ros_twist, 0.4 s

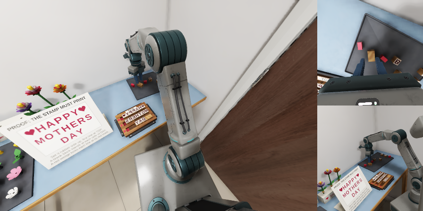R 603 91 61, -1 1 -100, 66 -75 -1, 32. Camera -4 129 532, 59 -18 -79, -28 -96 0

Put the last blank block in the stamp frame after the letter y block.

twist: {linear: {x: 0.004, y: -0.001, z: -0.015}, angular: {x: -0.01, y: -0.01, z: -0.01}}
gripper: {position: 0.032}
